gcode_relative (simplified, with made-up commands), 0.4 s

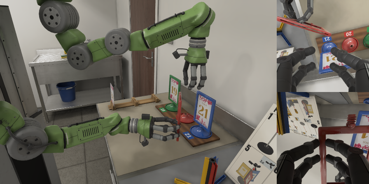R 559 107 144, 100 2 2, -2 99 -10, 8, tips 18 -12 146, 18 11 146, -18 12 146, -18 -12 146. L 612 226 287, 0 -1 -100, -29 96 0, 30, tips 18 23 146, 18 -23 146, -18 -23 147, -18 23 146. Base. Camera 540 -463 541, -20 90 -40, 98 21 -2

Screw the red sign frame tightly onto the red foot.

T1 G91 G1 X0.0 Y0.0 Z0.0 A0.0 B0.0 C0.0 S0.0
T2 G91 G1 X-26.9 Y-28.4 Z3.0 A-1.3 B2.1 C40.1 S29.7
